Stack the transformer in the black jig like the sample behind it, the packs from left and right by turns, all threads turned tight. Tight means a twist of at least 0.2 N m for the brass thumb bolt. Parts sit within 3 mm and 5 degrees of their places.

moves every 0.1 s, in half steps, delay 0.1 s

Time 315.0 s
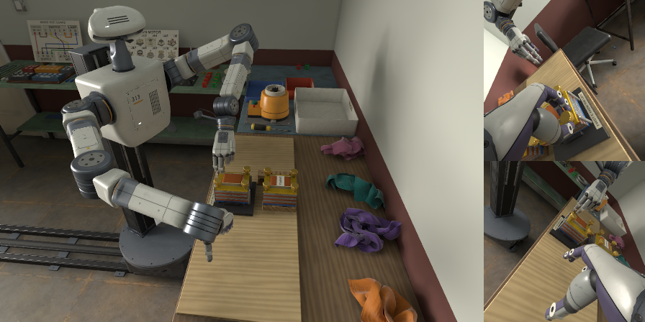C538 R480664374500600500511500599096t515490623i524603625m506605625r490540566l479539560e410615386 L480667456502600498519502598017t517469623i524437625m506438624r490457556l478458551e504585553

hold
hold
hold
L500500500500520500500
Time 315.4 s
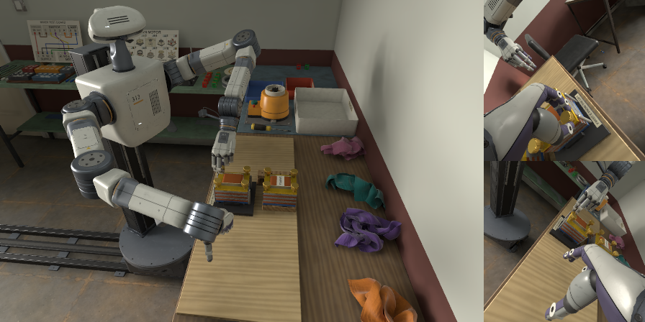C538 R480664374500600500511500599096t515490623i524603625m506605625r490540566l479539560e410615386 L480667456502600498525502597017t516469623i524437625m506437624r490457556l478458551e505588554

L500500500501536498500t493475490
L500500500500530500500
hold
hold
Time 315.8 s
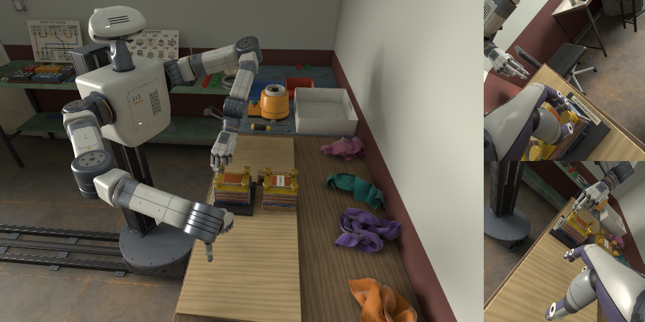C538 R480664374500600500511500599096t515490623i524603625m506605625r490540566l479539560e410615386 L480667456501600498541502591017t517469623i524437625m506438624r490457556l478458551e508594555

hold
L500500500501518498500
L500500500501530498500
L500500500500526500500
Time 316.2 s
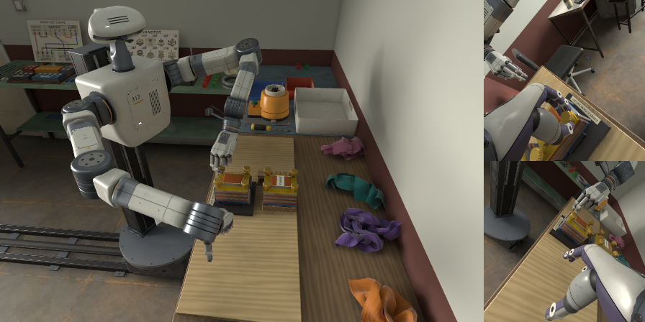C538 R480664374500600500511500599096t515490623i524603625m506605625r490540566l479539560e410615386 L480667456502600498550501587017t517469623i524437625m506438624r490457556l478458551e508598555

hold
hold
Lt491475490m500510496
Lt496481494i499510497m500508497
Lt497493498i500504499m500503499
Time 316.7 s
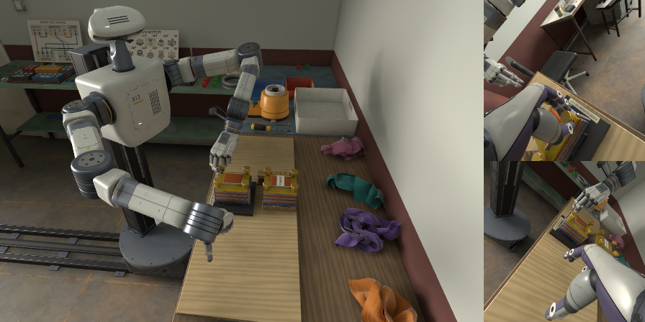C538 R480664374500600500511500599096t515490623i524603625m506605625r490540566l479539560e410615386 L480667456501600497553501585017t517469623i524437625m506438624r490457556l478458551e509600555

Lt500501500i500499500m500499500
Lt499503500i500497500m500497500
Lt499505500i500495500m500495500
Lt498507500i500493500m501492500r500502503l500500503
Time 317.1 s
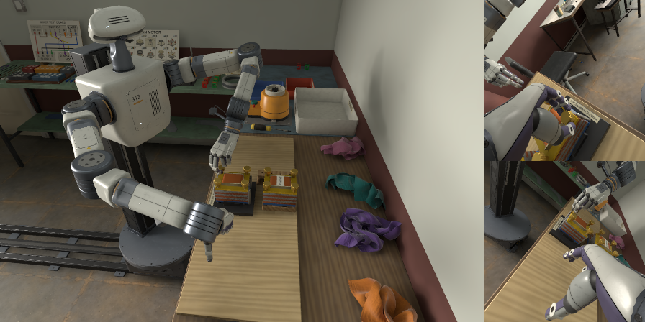C538 R480664374500600500511500599096t515490623i524603625m506605625r490540566l479539560e410615386 L480667456502600498554501584022t517472624i524434625m506435625r490457556l478458551e509600555

Li500495500r500503504l500501503
Lr500502507l501502506
Lt499501501l500501504
L500498500r500500504l500500503
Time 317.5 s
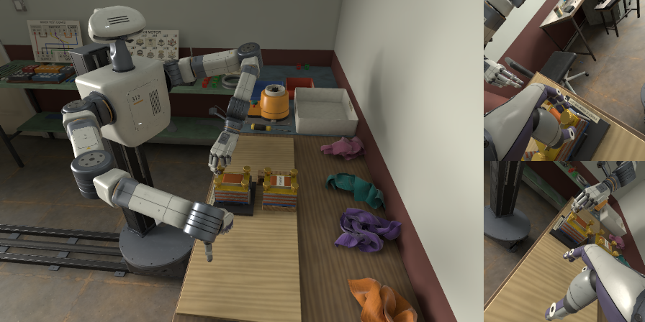C538 R480664374500600500511500599096t515490623i524603625m506605625r490540566l479539560e410615386 L480667456502600498554501584035t516478624i524429625m506428625r490460562l479460555e509600555

L500496500l500500502
L501482498500496500500r500500502
L504472495500490500500r500500502
L509474491500470500500m500500501l500500501e488450501
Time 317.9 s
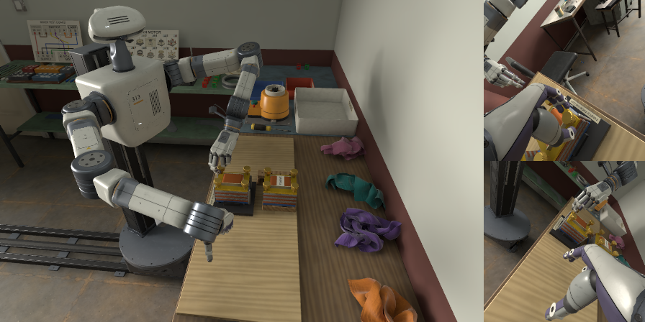C538 R480664374500600500511500599096t515490623i524603625m506605625r490540566l479539560e410615386 L480665456502600498553501585035t515478625i524429625m506428625r490460565l478460558e509599555

L510488487500448500500e479424493
L511496485500440500500e466404478
L513498486500440500500l501501501e457400465
L516498485502440501500e455412460
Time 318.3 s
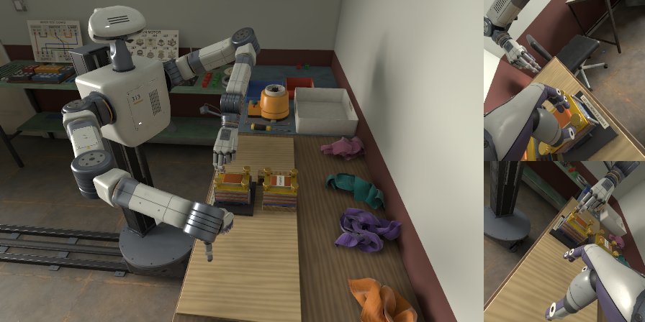C538 R480664374500600500511500599096t515490623i524603625m506605625r490540566l479539560e410615386 L483662454502600498521501598035t515478625i524429625m506428626r490460566l478460559e505585553

L516498485502438501500e474456466
L515500482499432502500e503510479
L518498480497428501500e513530477
L523498480499420502500e500516456
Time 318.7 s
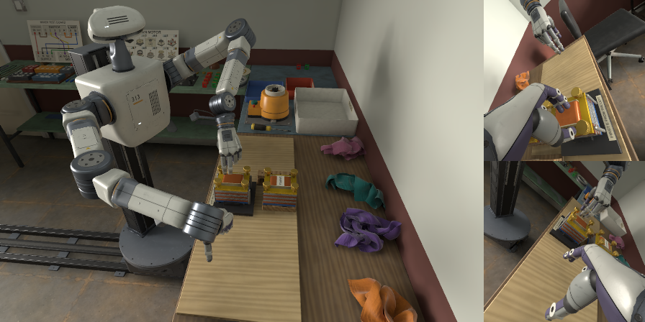C538 R480664374500600500511500599096t515490623i524603625m506605625r490540566l479539560e410615386 L486662451502600500475501597035t515478625i524429625m506428626r490460566l479461560e500576546

L524496476500408500500e481496430
L524496471500398500500e477504415
L525498470500394500500e478518409
L526500472500392500500
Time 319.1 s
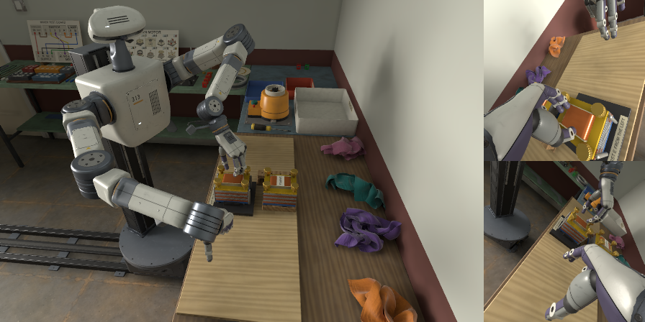C538 R479664374500600500511500599096t515490623i524603625m506605625r490540566l479539560e410615386 L491661446501600501421501561035t515478625i524429625m506428626r490460566l479461560e498578535

L527500475500392500500
L526498472500392500500
L524498471500392500500e472562412
L521496472500400500500e486598425
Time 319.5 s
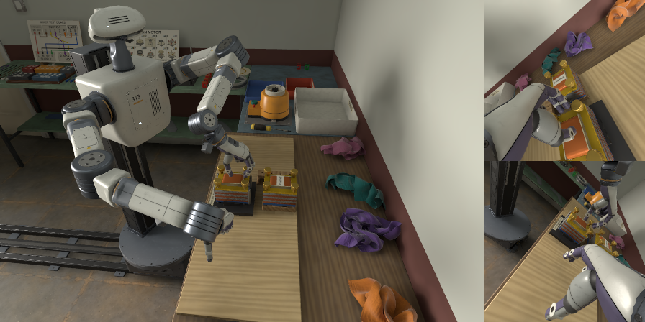C538 R480664374500600500511500599096t515490623i524603625m506605625r490540566l479539560e410615386 L497660439501600500402501480035t515478625i524429625m506428626r490460566l479461560e491587511

L523500478499408502500e487608437
L521502483500422500500e478592446
L517502488500438500500e473564453
L508502493500462500500e478530470
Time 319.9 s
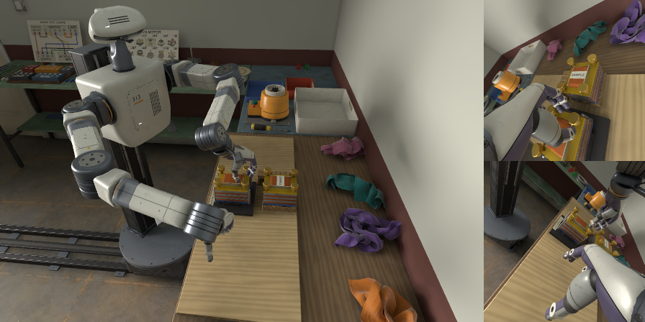C538 R480664374500600500511500599096t515490623i524603625m506605625r490540566l479539560e410615386 L501660436500600500425500434035t515478625i524429625m506428626r490460566l479461560e488602501

hold
hold
L500500500500500500500
hold
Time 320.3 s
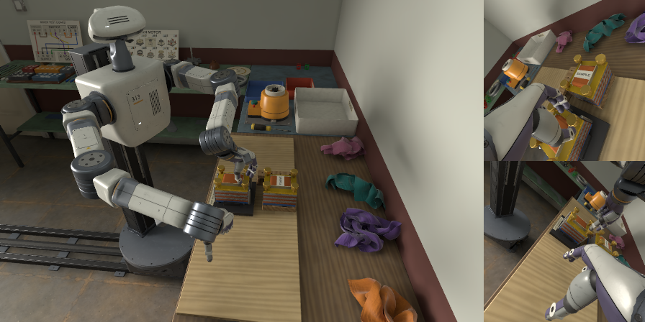C538 R480664374500600500511500599096t515490623i524603625m506605625r490540566l479539560e410615386 L502660435500600500433500425035t515478625i524429625m506428626r490460566l479461560e485606498

hold
L500506500
L500516500498500499500
L501522498
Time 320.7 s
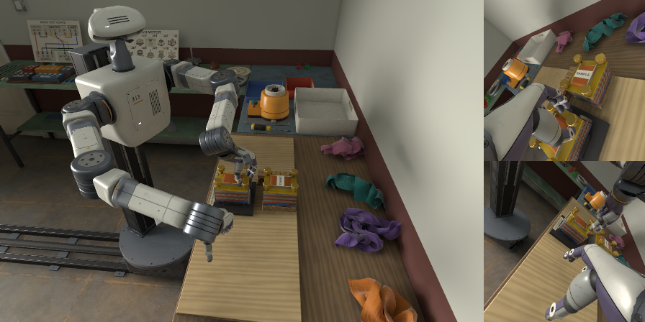C538 R480664374500600500511500599096t515490623i524603625m506605625r490540566l479539560e410615386 L502661435500600500434500425035t515478625i524429625m506428626r490460566l479461560e485606497

L501524498
L499518497
hold
L500502500
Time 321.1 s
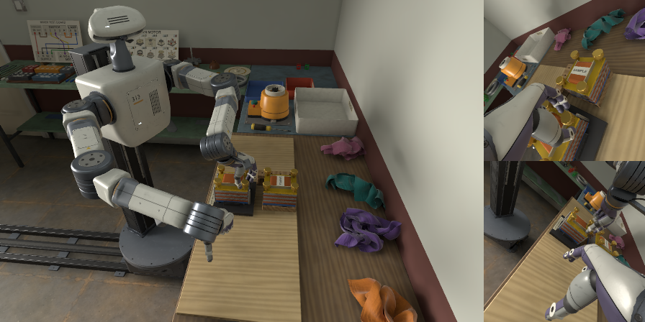C538 R480664374500600500511500599096t515490623i524603625m506605625r490540566l479539560e410615386 L502666434500600500434500425035t515478625i524429625m506428626r490460566l479461560e485609497

Lt500498500m500502500
Lt500494500i500504501m500506500
hold
Lt500494499i500504500m500506499
Lt500495500i500507500m500506500
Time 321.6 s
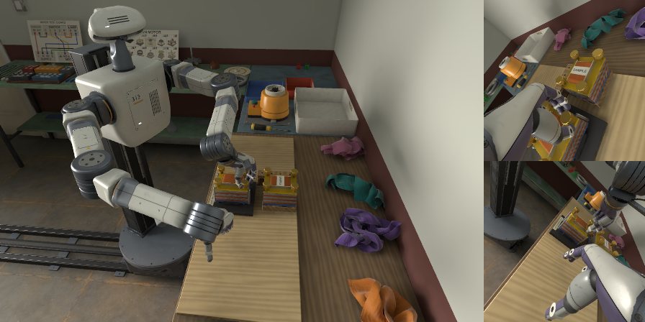C538 R480664374500600500511500599096t515490623i524603625m506605625r490540566l479539560e410615386 L502666434500600500434500425025t515473625i524432626m506433626r490460566l479461560e485609497

Lt500495500m500506500
Lt500501500i500506500m500500499
Lt500498499i499502499m500503499
Lt501485496i498507498m499508497r500500499l500500499
Lt502474491i498511496m499513495r500500497l500500497
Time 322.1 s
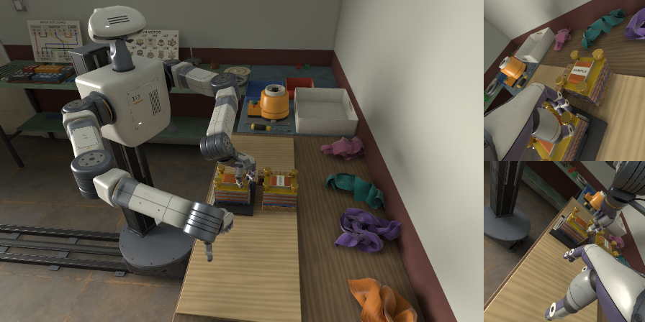C538 R480664374500600500511500599096t515490623i524603625m506605625r490540566l479539560e410615386 L502666435500600500434500425021t515472625i524437626m507436626r490460566l479461560e485609497

Lt502476492l501500497
Lr500500497
Li498511496r500500497l501499497
hold
Lr500500497
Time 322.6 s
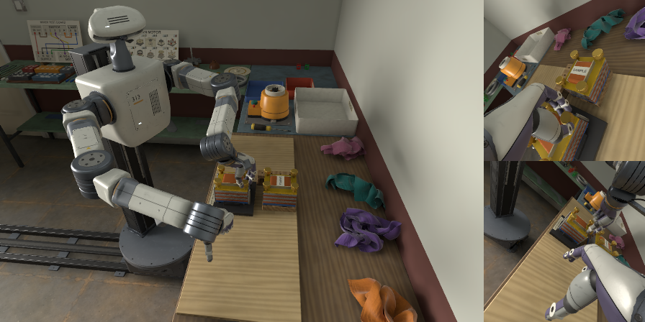C538 R480664374500600500511500599096t515490623i524603625m506605625r490540566l479539560e410615386 L502666434500600500434500425018t515470624i524438625m506437626r490460562l480461556e485609497

Lr500500497l500500498
L500500500500528500500
L500500500500572500500r499499497l500500498e542490548
L500500500500604500500e560496571
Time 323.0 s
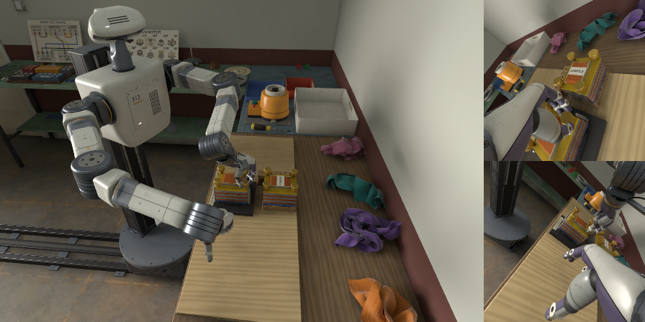C538 R480664374500600500511500599096t515490623i524603625m506605625r490540566l479539560e410615386 L502666434500600500419500442018t515470624i524437625m506437625r490460558l479460553e489608501

L500500500500614500500
L500500500498614499500t502475491i498512496m500513495r500499499l500499499
L500500500498612499500t502476491m500512495
L500500500500614500500t502473490i498513496m500514495r500499499
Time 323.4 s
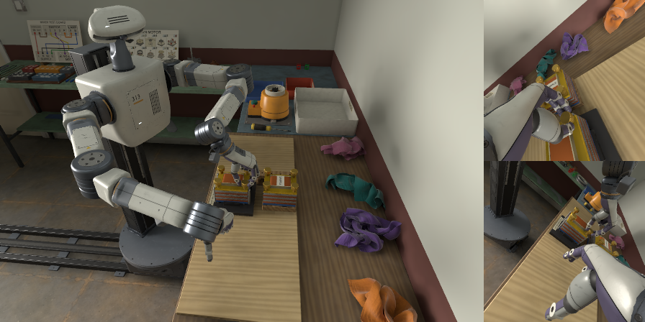C538 R480664374500600500511500599096t515490623i524603625m506605625r490540566l479539560e410615386 L502666435500600499400500509018t515470624i524438625m506437625r490459557l479460552e498607514

L501500498500614500500t502476491i498511496m499512495r500499499l500499499
L501500498500612500500t502473490i498513496m499514494
L500500500500604500500t503470488i498514495m499515493r500499499
L501500498499598502500t503469487i498515495e514514551
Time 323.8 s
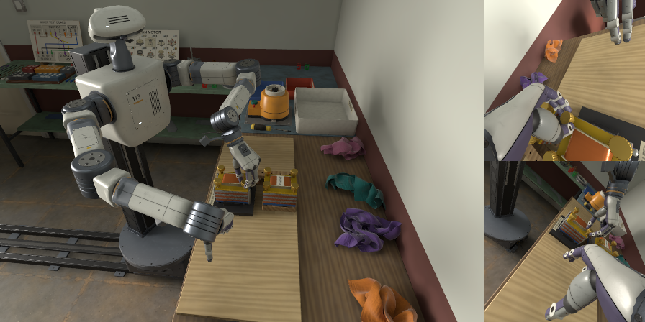C538 R480664374500600500511500599096t515490623i524603625m506605625r490540566l479539560e410615386 L501666435500600500445500583017t515470624i524438625m506437626r490458556l478458551e508610536

L501500498499590502500
L501500498497586501500
L501500498497582501500
L501500498500582500500
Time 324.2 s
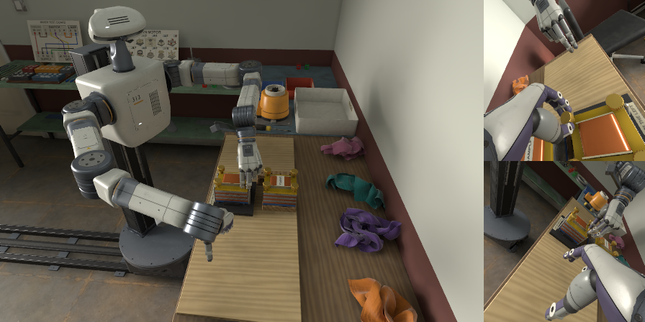C538 R480664374500600500511500599096t515490623i524603625m506605625r490540566l479539560e410615386 L502666435500600500496500600017t516470624i524438625m506438625r490457556l478458551e509613541

L502500496500582500500
L502500496500590500500
L501500498500598500500
L499500497500606500500
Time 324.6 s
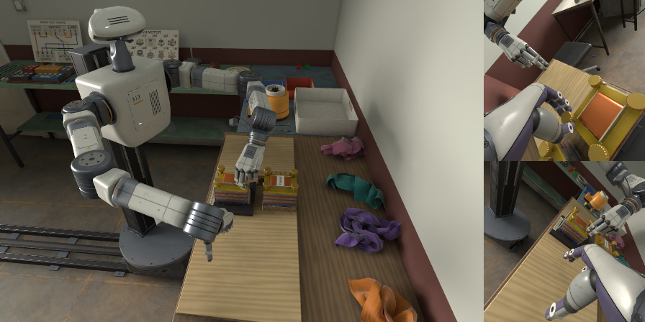C538 R480664374500600500511500599096t515490623i524603625m506605625r490540566l479539560e410615386 L502666435500600499554500584017t517469624i525438626m506438625r490457556l478458551e507621536

L499500497502612501500t500469487i497516494
L499500497502566501500t499484495i498508497m500507497
L499500497502482501500t500501500i500501500m500501500e508494517
L498500499501416498500t500502500i500498500m500498500
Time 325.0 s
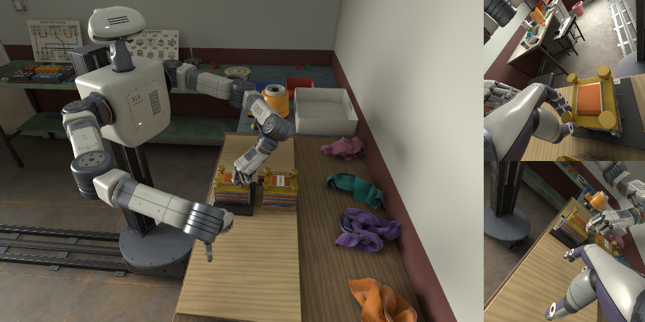C538 R480664374500600500511500599096t515490623i524603625m506605625r490540566l479539560e410615386 L502666435500600500590501544018t518470625i525437626m506438625r490457556l478458551e500623518

L500500500500392500500t499503500i500496500m500495500
L498500499499392502500t499507499i500491499m500491499r500501502l500501501e531472591
L498500499499402502500t498507499i499491499r500502506l501502505
L497500501499412502500t498505500i499495500m500495500r500501505l500501504
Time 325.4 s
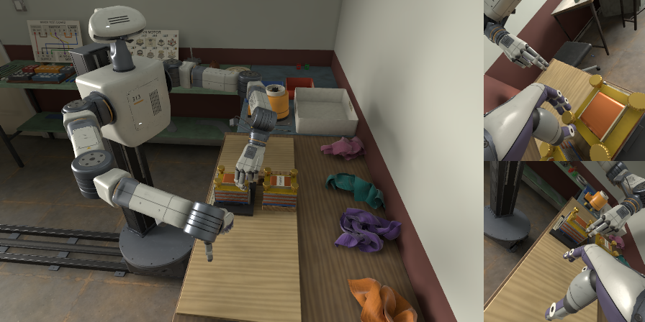C538 R480664374500600500511500599096t515490623i524603625m506605625r490540566l479539560e410615386 L502666434500600500539500592030t517476624i525431625m506431625r490458557l478459551e507621535

L497500501499416502500t499501500r500501503l501502504
L497500501500420500500r500500502l500501504e500470504
L498500499500418500500t500499500i500501500r500500502l501501504e499510493
L499502497500408500500r500500502e496530474
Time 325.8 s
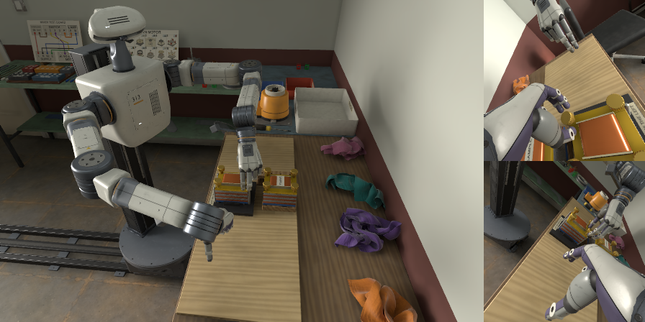C538 R480664374500600500511500599096t515490623i524603625m506605625r490540566l479539560e410615386 L502666435500600500481500598035t515478624i524428625m506428625r490459562l479461557e509612541

L501500498499396502500r500500502
L501498498500392500500r500500502l500500501
L501500498500388500500r500500502
Re500502500 L499500497502386501500e463486404
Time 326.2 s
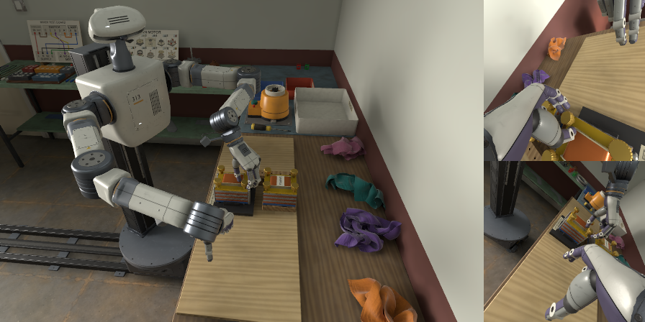C538 R480664374500600500511500599096t515490623i524603625m506605625r490540566l479539560e410615386 L502666435500600499421501561035t515478624i524428625m506428625r490459564l479461559e507616533

L500502500502384501500r500500502e453482400
Re500498500 L500500500503386499500e447486403
L500500500503384499500e440490405
L498498499502384501500
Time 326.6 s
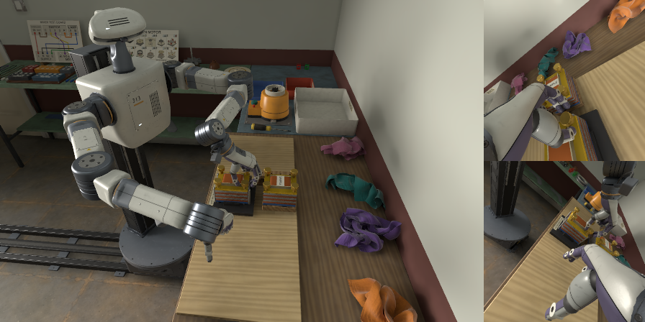C538 R480664374500600500511500599096t515490623i524603625m506605625r490540566l479539560e410616386 L502666434500600498401500485035t515478624i524428625m506428625r490459566l479461559e499614514

L497502501502386501500t500497500i500504500m500503500
L497502501502418501500t500496500i500505500m500505500e449486444
L500498500502460501500i500505500
L501498503500488500500t499496500i500505500m500505500
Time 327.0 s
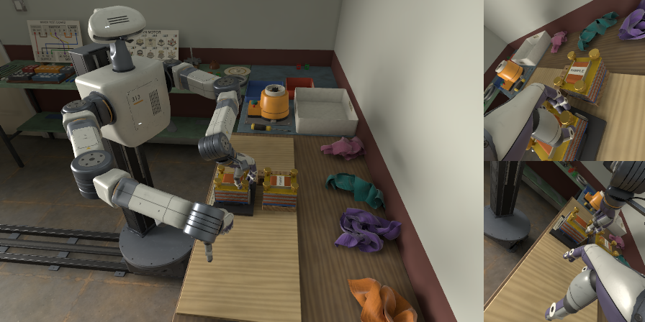C538 R480664374500600500511500599096t515490623i524603625m506605625r490540566l479539560e410614386 L502666434501600500432500427029t516475624i524432625m506431625r490459566l479461559e487613498

Lt499496500i500505500m500505500
L500500500i500505500m500505500
Lt500501500i500506500m500505500
Lt501496499i499502499m500502499
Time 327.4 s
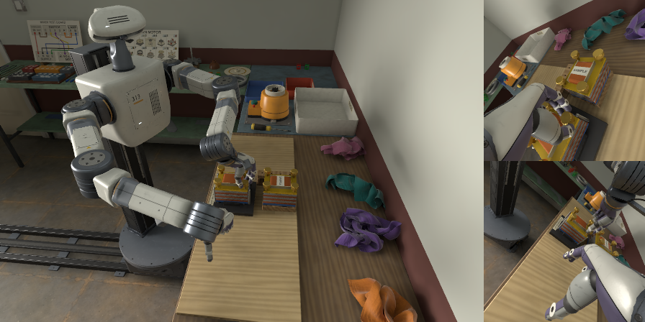C538 R480664374500600500511500599096t515490623i524603625m506605625r490540566l479539560e410614386 L502666435501600500434500425022t515473624i524437626m506436626r490459566l479461559e486612497

Lt502484495i498507497m500507496r500500498l500499498
L499500497500516500500t503473491i498512495m500512494r500500497l501500497
L499500497500558500500t503470488i498515494m499514493e531480534
L500500500500596500500t503472489r500500497l501499497
L502500501500612500500m499515493r500500497l501500498
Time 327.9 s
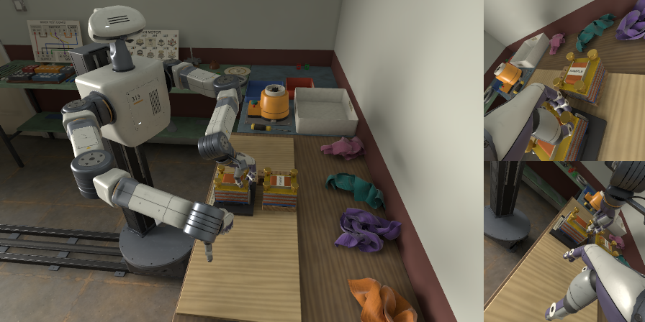C538 R480664374500600500511500599096t515490623i524603625m506605625r490540566l479539560e410614386 L502666434501600500417500445017t515469623i524438625m506437625r490459564l479461557e491609504

L502500501500614500500i497515495l500500498
L502500501500614500500r499500497l500500498e556498594
L502500501500616500500
L501500498500616500500r500500497l500499498
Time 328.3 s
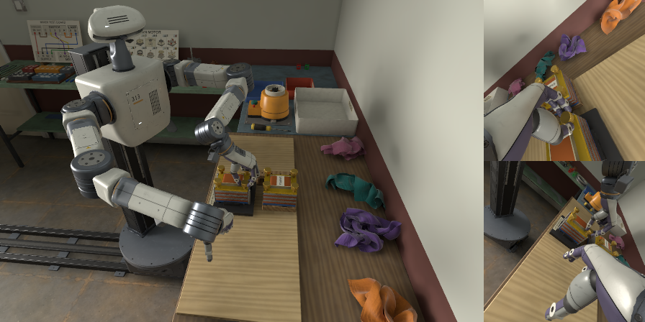C538 R480664374500600500511500599096t515490623i524603625m506605625r490540566l479539560e410615386 L501666435500600500403500523017t515470624i524438625m505437625r490460560l479460554e503607522

L501500498499612502500e533508586
L501500498499606502500
L501500498497600501500t502472489m501513494r500499498l500499499
L501500498498592499500
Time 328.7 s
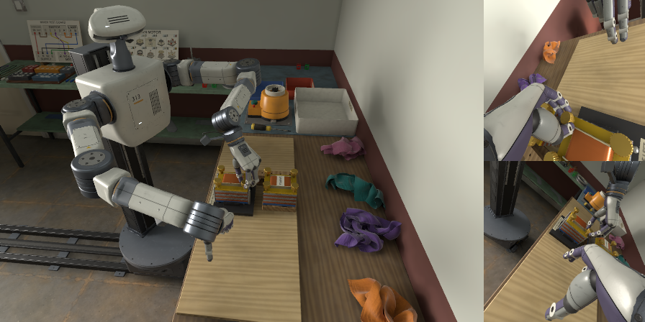C538 R480664374500600500511500599096t515490623i524603625m506605625r490540566l479539560e410614386 L502666435500600500440500580017t516470624i524438625m505438624r490460558l479460552e507609535

L501500498498588499500
L501500498500584500500r499499499l500499499
L501500498500582500500
L501500498500582500500
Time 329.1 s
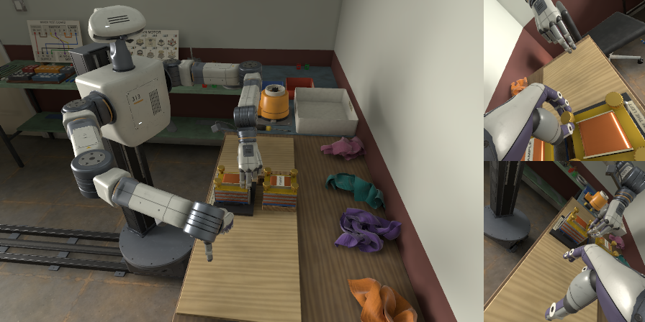C538 R480664374500600500511500599096t515490623i524603625m506605625r490540566l479539560e410614386 L502666435500600500499500600017t516470624i524438625m507437625r490459557l478459551e509614541

L501500498500588500500
L499500497500594500500
L499500497500602500500
L499500497500610500500
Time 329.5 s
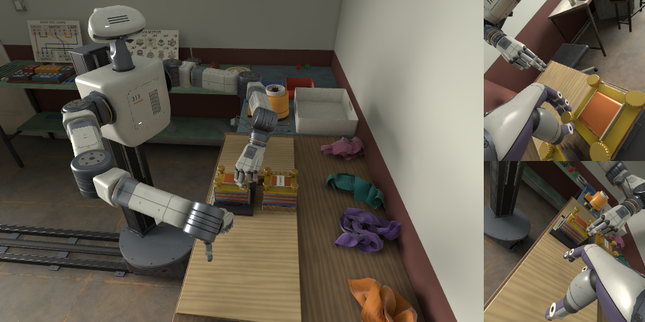C538 R480664374500600500511500599096t515490623i524603625m506605625r490540566l479539560e410614386 L502666435500600500564500577017t516470624i524438625m507438625r490458556l478458551e505623528

L499500497500588500500t500481494i498510497m499509497r500499500
L499500497500510500500t500495499i500503499m500502499r500499500e495494491
L500500500503432499500t499501500i500499500m500498500r500501500
L501500503502396501500t498503500i500496500m500495500r500501500
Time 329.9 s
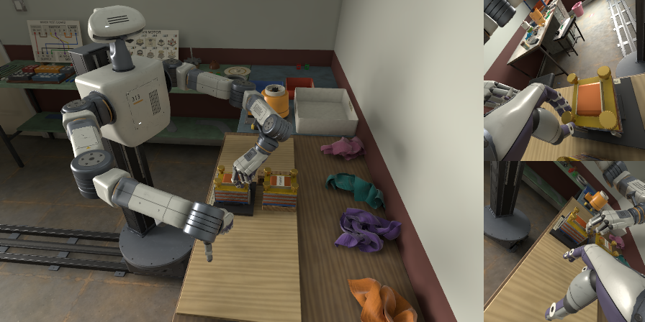C538 R480664374500600500511500599096t515490623i524603625m506605625r490540566l479539560e410614386 L502666434500600499589501546018t518471624i524438625m507438625r490457556l478458551e501623519

L500500500500392500500t499506500i500493500m500493500r500501501l500500501e534474595
L498500499500402500500t499507500i499491500m500492500r500501504l501502503
L496500498499412502500t499505500i499494500m500495500l501502506
L498500499497418501500t499502500i499498500r500501507l500501503e505446527
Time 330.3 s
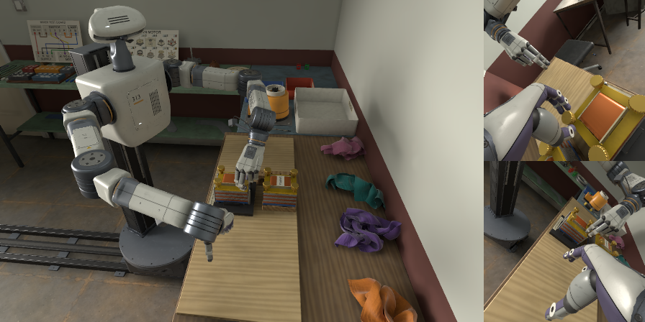C538 R480664374500600500511500599096t515490623i524603625m506605625r490540566l479539560e410614386 L502666434500600500529500596033t516477624i524429626m507429625r490459558l478459553e508617539

L500500500498420499500l501502503e501454512
L500500500500418500500r500500504l501501503e499480497
L498500499499414502500t500499500r500500502
L500500500499406502500r500500502l500500502
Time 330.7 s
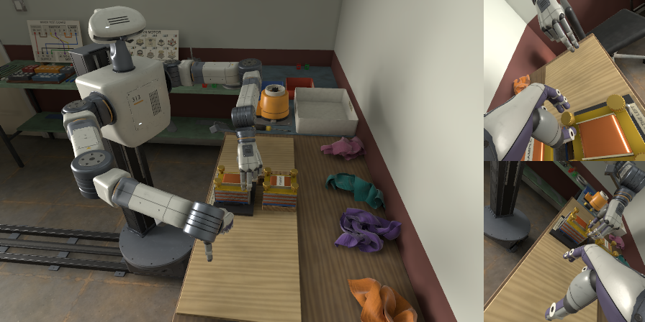C538 R480663374500600500511500599096t515490623i524603625m506605625r490540566l479539560e410614386 L502666435500600500480500598035t515478624i523429626m507428625r490460564l479461557e509611540

L501500498500400500500l500500502
L501500498500394500500e476484427
L501500498500388500500
L501498498503386499500
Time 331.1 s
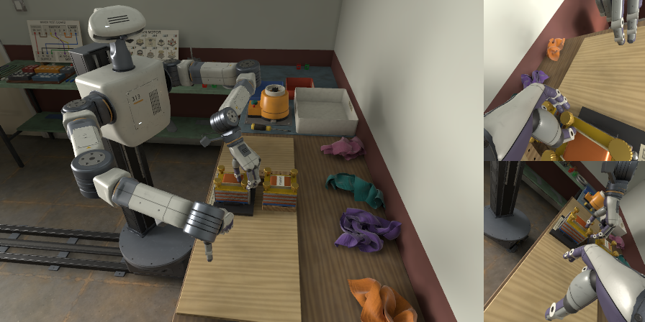C538 R480664374500600500511500599096t515490623i524603625m506605625r490540566l479539560e410615386 L502666435500600498416501554034t515478624i523429626m507428625r490460566l479461560e504608526

L500500500502386501500e453508401
L500502500502386501500
L500500500502384501500
L497500501504386502500e437520416
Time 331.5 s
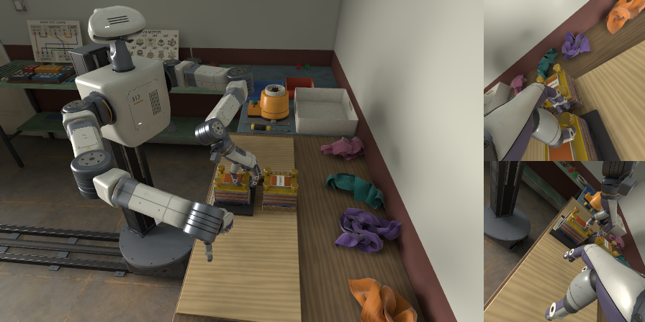C538 R480664374500600500511500599096t515490623i524603625m506605625r490540566l479539560e410614386 L502666434501600498403500477034t515478624i523429626m507428625r490460566l479461560e494612508

L497502501502396501500t500495500i500506500m500504500e438500428
L497500501500436500500
L500498500500472500500i500506500m500504500
L499500502t500496500i500506500m500504500
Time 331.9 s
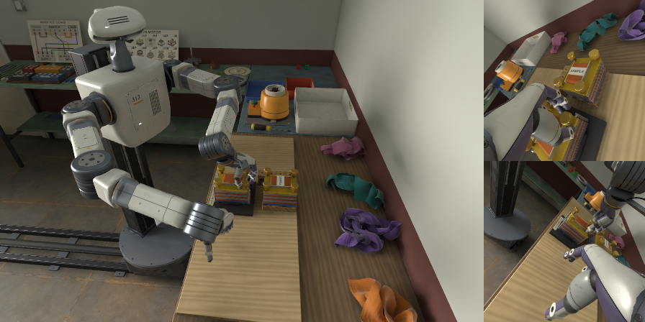C538 R480664374500600500511500599096t515490623i524603625m506605625r490540566l479539560e410614386 L502666434501600499433500426026t515474624i523434626m507432625r490460566l479461560e486612498

L500500500500498500500t500496500i500506500m500504500
Li500504500m500504501
Lt499501500i500500499m500504500
L498502499500514500500t500492498i499507498m499503499r500500499l500500499
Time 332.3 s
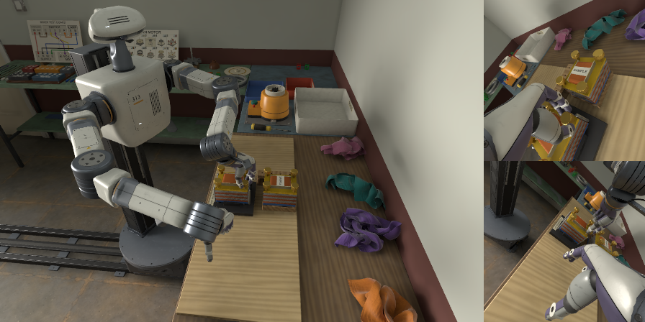C538 R480664374500600500511500599096t515490623i524603625m506605625r490540566l479539560e410614386 L502666435501600499434500425021t515472625i524437626m507435626r490460566l479461560e486612497

L500502500500556500500t502480494i498513496m499508496r500500497l500500498e530478531
L500502500500594500500t503471489i497517494m499512494l501500497
L499500502500612500500t503471489i497517494m500513494r500500497
L499500502500614500500t502473489i498515494r500500497l501499497
